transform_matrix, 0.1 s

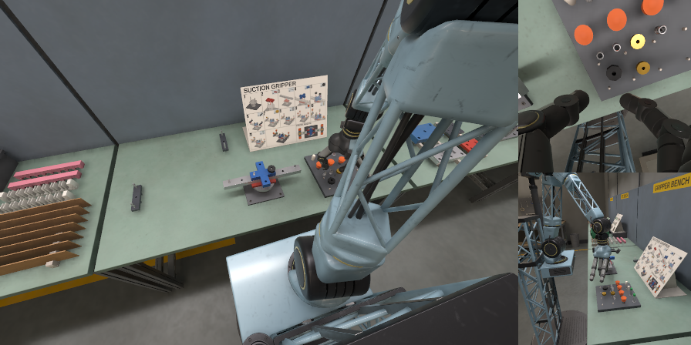R 383 -242 134, 0 0 -100, -45 -89 0, 39, tips 0 -32 175, 30 124 157, 0 30 178, -30 122 160. Base. Head -17 54. Camera 10 182 755, 56 -17 -81, -29 -96 0
matrix: 0.891 -0.453 -0.004 0.383 -0.453 -0.891 -0.001 -0.242 -0.003 0.003 -1.000 0.134; gripper: 0.039; thumb: 0.000 -0.032 0.175; index: 0.030 0.124 0.157; middle: 0.000 0.030 0.178; ring: -0.030 0.122 0.160
base: 0.000 0.000 0.000
head: -0.296 0.941

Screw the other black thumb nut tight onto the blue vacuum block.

matrix: 0.894 -0.448 -0.008 0.379 -0.448 -0.894 -0.019 -0.259 0.001 0.021 -1.000 0.095; ring: -0.030 0.125 0.156
